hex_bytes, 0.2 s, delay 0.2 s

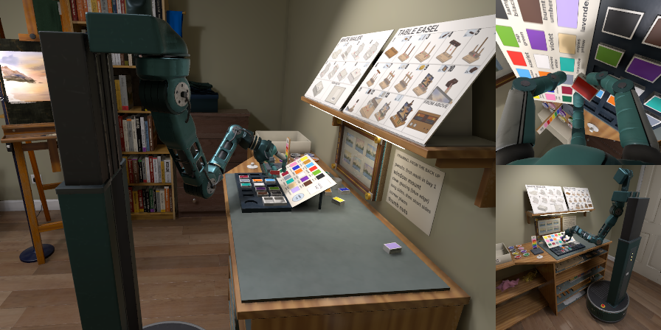R 133 441 1216, 50 82 27, -85 42 31, 34, tips 0 -30 152, 20 12 154, -20 11 153. Base. Camera 1361, 1 32 95, 100 -3 0

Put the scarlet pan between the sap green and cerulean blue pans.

7E0843846807938643DE8800800800800800800800800800800800800
